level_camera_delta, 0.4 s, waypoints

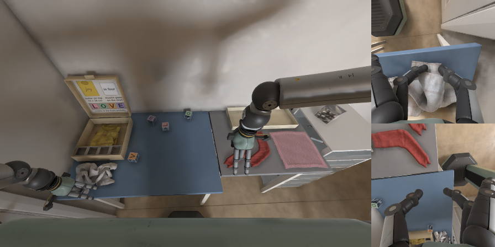R 217 556 279, 0 100 -1, 0 -1 -100, 42, tips 0 -31 145, 23 99 132, 0 29 146, -23 101 131. L -558 773 166, 0 100 4, -99 0 15, 20, tips 0 20 145, 23 -103 129, 0 -18 146, -23 -101 131. Base. Head 0 52. Camera 1617, 0 79 61, 100 0 0

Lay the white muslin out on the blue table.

R500500500500500500499t500501500i500503497m500500500r500502498 L501507500500500500501t500501500i500500499m500500500r500497497 B500500500 E500500
